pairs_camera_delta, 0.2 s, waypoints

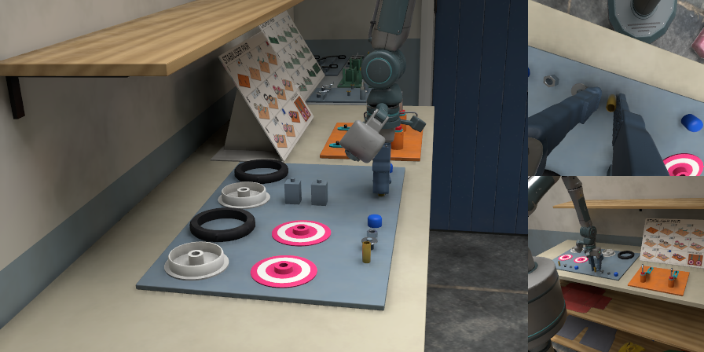R 242 22 1379, 4 94 34, -22 34 -91, 24. Base. Camera 536, -5 -94 -34

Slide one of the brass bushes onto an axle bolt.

position x=+0 y=+0 z=+0 grip=-24 | base forward=+0 left=+0 turn_left=+0.0
